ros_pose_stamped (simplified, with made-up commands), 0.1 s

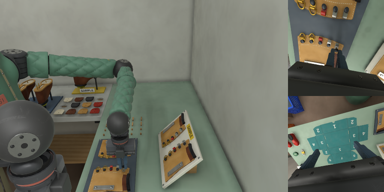R 548 -541 323, 0 0 -100, 0 100 0, 110. L 610 -88 48, 0 0 -100, 100 1 0, 11. Base. Camera 734 -809 707, -3 90 -43, 100 1 -4
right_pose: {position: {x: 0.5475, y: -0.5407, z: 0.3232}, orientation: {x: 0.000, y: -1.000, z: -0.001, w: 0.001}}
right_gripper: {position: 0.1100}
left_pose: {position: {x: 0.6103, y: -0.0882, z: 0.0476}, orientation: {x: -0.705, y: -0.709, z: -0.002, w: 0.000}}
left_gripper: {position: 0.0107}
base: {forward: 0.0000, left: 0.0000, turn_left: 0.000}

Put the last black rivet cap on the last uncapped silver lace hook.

right_pose: {position: {x: 0.5476, y: -0.5407, z: 0.3232}, orientation: {x: 0.000, y: -1.000, z: -0.001, w: 0.002}}
left_pose: {position: {x: 0.6107, y: -0.0882, z: 0.0381}, orientation: {x: -0.705, y: -0.709, z: -0.002, w: -0.001}}
left_gripper: {position: 0.0004}
